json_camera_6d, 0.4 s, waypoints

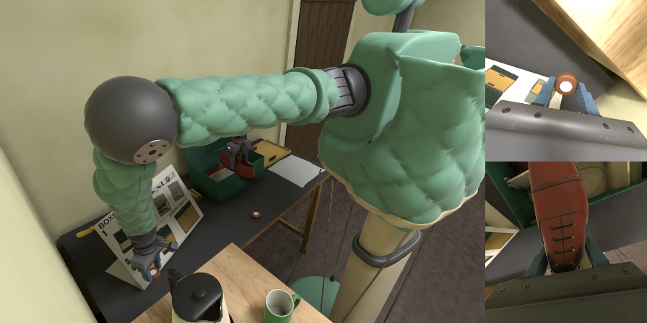R -17 11 1254, -1 85 53, 78 -32 53, 64. L -300 370 871, -1 85 53, -29 51 -81, 42. Base. Camera 1707, 1 -85 -53
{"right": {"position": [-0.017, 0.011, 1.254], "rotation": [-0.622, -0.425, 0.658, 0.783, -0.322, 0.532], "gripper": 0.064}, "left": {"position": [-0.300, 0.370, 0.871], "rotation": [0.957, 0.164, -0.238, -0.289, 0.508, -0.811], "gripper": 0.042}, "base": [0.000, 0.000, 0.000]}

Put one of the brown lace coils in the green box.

{"right": {"position": [-0.042, -0.013, 1.289], "rotation": [-0.223, -0.522, 0.823, 0.975, -0.105, 0.197], "gripper": 0.050}, "left": {"position": [-0.300, 0.370, 0.871], "rotation": [0.957, 0.164, -0.238, -0.289, 0.508, -0.811], "gripper": 0.032}, "base": [0.000, 0.000, 0.000]}
